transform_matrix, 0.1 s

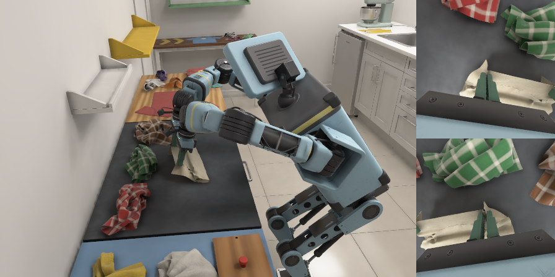R 612 -153 881, 28 5 -96, 19 -98 0, 7. L 583 16 882, 27 5 -96, 19 -98 0, 2. Base. Camera 516 1195 1600, -4 -88 -46, -100 7 -4
right matrix: 0.941 0.189 0.279 0.612 0.182 -0.982 0.050 -0.153 0.284 0.004 -0.959 0.881; gripper: 0.007
left matrix: 0.944 0.186 0.271 0.583 0.178 -0.983 0.055 0.016 0.277 -0.004 -0.961 0.882; gripper: 0.002
base: 0.000 0.000 0.000

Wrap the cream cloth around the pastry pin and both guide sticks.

right matrix: 0.922 0.189 0.338 0.600 0.178 -0.982 0.064 -0.155 0.344 0.001 -0.939 0.889
left matrix: 0.922 0.186 0.338 0.570 0.173 -0.983 0.069 0.015 0.345 -0.005 -0.939 0.890; gripper: 0.001
